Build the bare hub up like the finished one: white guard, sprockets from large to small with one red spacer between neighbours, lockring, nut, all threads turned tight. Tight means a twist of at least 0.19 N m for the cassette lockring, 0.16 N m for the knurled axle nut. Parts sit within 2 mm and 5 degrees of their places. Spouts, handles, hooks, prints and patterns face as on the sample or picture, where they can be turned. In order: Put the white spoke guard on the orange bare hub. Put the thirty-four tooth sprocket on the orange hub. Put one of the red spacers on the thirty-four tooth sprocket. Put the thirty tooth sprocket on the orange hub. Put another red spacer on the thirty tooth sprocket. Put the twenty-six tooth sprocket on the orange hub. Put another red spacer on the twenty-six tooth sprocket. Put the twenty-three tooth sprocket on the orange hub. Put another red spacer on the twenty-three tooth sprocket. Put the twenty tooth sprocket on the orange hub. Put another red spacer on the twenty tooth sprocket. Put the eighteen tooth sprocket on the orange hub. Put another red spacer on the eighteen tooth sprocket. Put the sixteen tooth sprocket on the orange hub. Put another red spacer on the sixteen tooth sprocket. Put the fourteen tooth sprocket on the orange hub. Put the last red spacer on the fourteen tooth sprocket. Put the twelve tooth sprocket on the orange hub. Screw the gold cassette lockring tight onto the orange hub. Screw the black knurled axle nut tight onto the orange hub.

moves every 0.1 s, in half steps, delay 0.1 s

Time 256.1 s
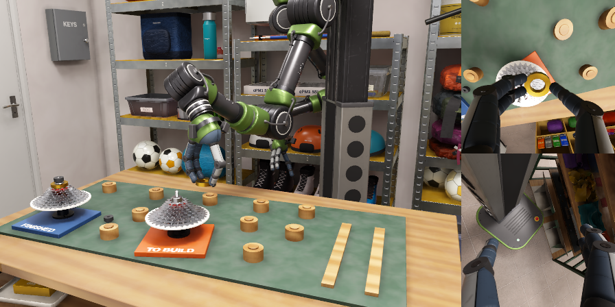C515 R553636673508582444442458430126t500425646i512574647m488574647e618549695 L477583481498600497573499432035t500527646i512474647m488474647e525558548

L414510480504490499500
L449522489504494499500
L476530496
L496524501
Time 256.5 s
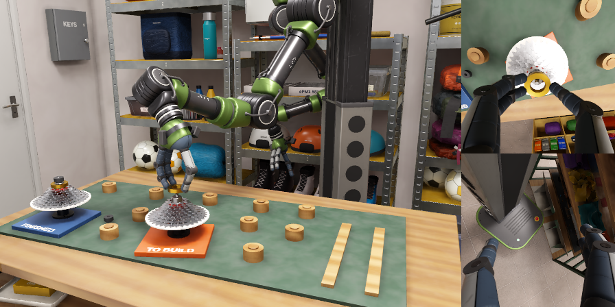C515 R553636673508582444442458430126t500425646i512574647m488574647e618549695 L465586478499600499576500435035t500527646i512474647m488475646e516551544

Lt500496499i500504499m500502500
L504502503
hold
hold
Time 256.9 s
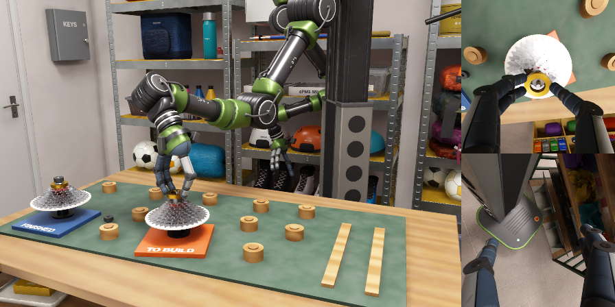C515 R553636673508582444442458430126t500425646i512574647m488574647e618549695 L465588478499600499576500435036t500527646i512474647m488474647e517551544

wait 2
L504496503
L505494505
hold
L504496503
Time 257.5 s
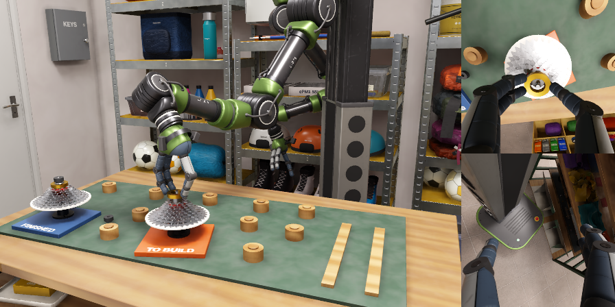C515 R553636673508582444442458430126t500425646i512574647m488574647e618549695 L465588478499600499576500435036t500527646i512474647m488474647e517552544

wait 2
L502500502
L502502502500500498500
L502506502
L502508502
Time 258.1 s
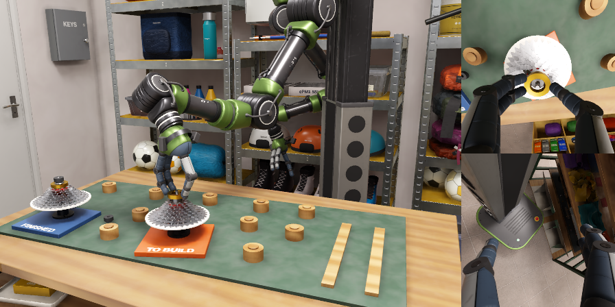C515 R553636673508582444442458430126t500425646i512574647m488574647e618549695 L465588478500600500576500435036t500527646i512474647m488474647e517552544

L502510502
L502510502
hold
hold
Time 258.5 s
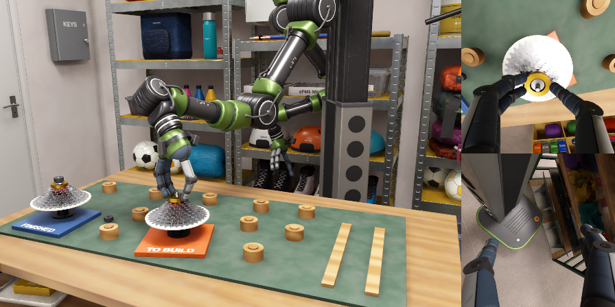C515 R553636673508582444442458430126t500425646i512574647m488574647e618549695 L465590478500600500576500435036t500527646i512474647m488474647e517552544

hold
L502500502500546500500
L502500502500592500500t500497499m500502499
L502498502500626500500
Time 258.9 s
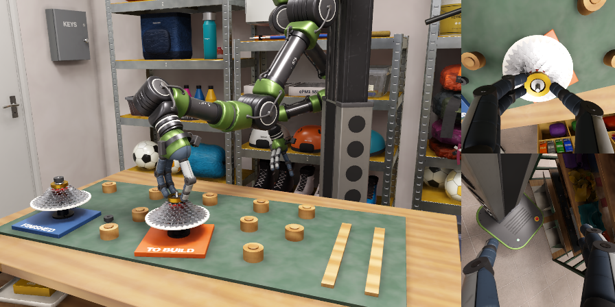C515 R553636673508582444442458430126t500425646i512574647m488574647e618549695 L465591478500600500559500420036t500527646i512474647m488475646e519554546

L502498502500634500500t500496499
L502498502498636500500t500493498i500506498m500503499
L502498502498632502500t500492498m500504499
L502498500498610502500i500506498
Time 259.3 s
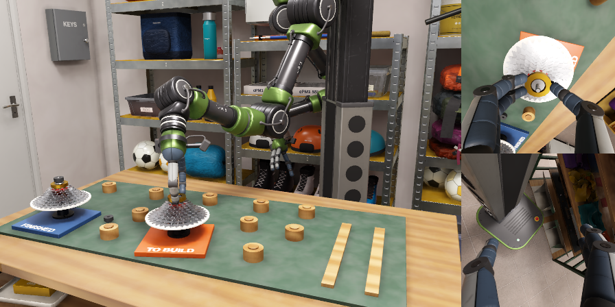C515 R553636673508582444442458430126t500425646i512574647m488574647e618549695 L465591478501600501482501402035t500527645i512475646m488475646e528561551

L502498500500576502500t500494499i500505499m500503499
L502498502500504502500t500498500i500502500m500501500
L502498502500434500500t500501500i500499500m500499500
L502498502500386500500t500503500i500498500m500498500
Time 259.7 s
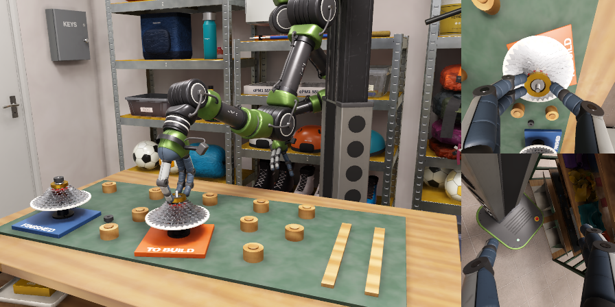C515 R554636673508582444442458430126t500425646i512574647m488574647e618549695 L465591478500600500468500405036t500528645i512474646m488475646e530562551

L502498502500368500500t500503500i500496500m500496500
L502498500498364500500t500502500
L502496500498366500500t500499500i500499500m500499500
L502496500498378498500t500496499i500504500m500503500
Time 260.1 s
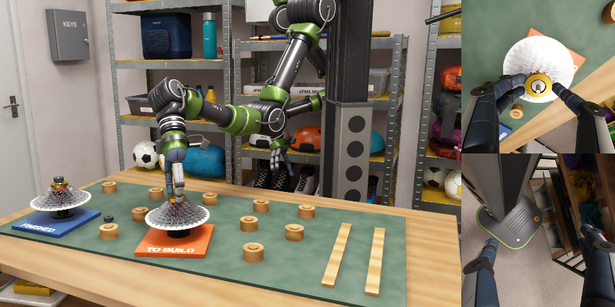C515 R553636673508582444442458430126t500425646i512574647m488574647e618549695 L465591478500600501546501411042t500531645i512471646m488471646e521556548

L502496500498406498500t500497500i500503500m500502500
L502496502498480500500i500501500m500501500
L502498502500558500500t500496499i500502499m500502500
L502498502500612500500t500496499
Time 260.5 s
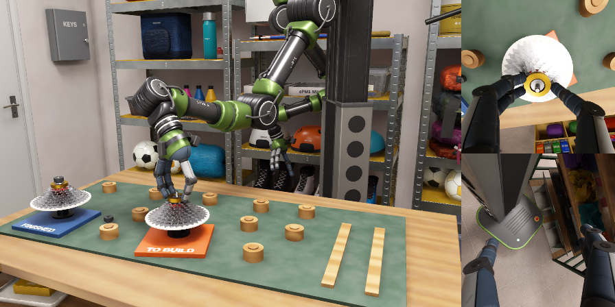C515 R553636673508582444442458430126t500425646i512574647m488574647e618549695 L465591478500600500566500425038t500529645i512474646m488473646e518554546

L502496502500632500500i500502500
L502496502500636500500i500502500m500502500
L502498502500634502500t500496500i500504500
L502498502498622502500t500495499i500504499m500503499
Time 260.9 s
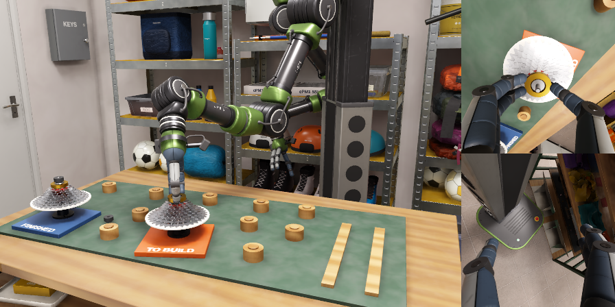C515 R553636673508582444442458430126t500425646i512574647m488574647e618549695 L465591478501600501491501400036t500528645i512474646m488475646e527560550

L502496502497594504500t500496499i500503499m500502499
L502498502498520502500t500499500i500501500m500501500
L502498502500442502500t500501500i500499500m500499500
L502498502500388500500t500503500i500497500m500497500
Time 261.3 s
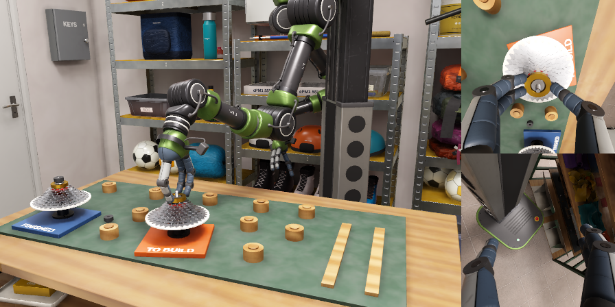C515 R554636673508582444442458430126t500425646i512574647m488574647e618549695 L465591478500600500468500405037t500528645i512474646m488474646e530562551

L502498502500368500500t500503500i500496500m500497500
L502498500498364500500m500497500
L502496500498366500500i500503500m500502500
L502494500498380500500t500497500i500503500
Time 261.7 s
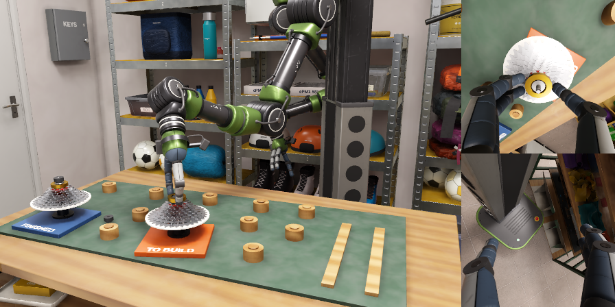C515 R553636673508582444442458430126t500425646i512574647m488574647e618549695 L465591478500600501546501411043t500531645i512471646m488472646e521556548

L502496500498406500500
L502496500500482500500t500498500i500499500m500499500
L502498502500558500500t500497500i500502500m500502500
L502498502500612500500t500494498i500505499m500505499
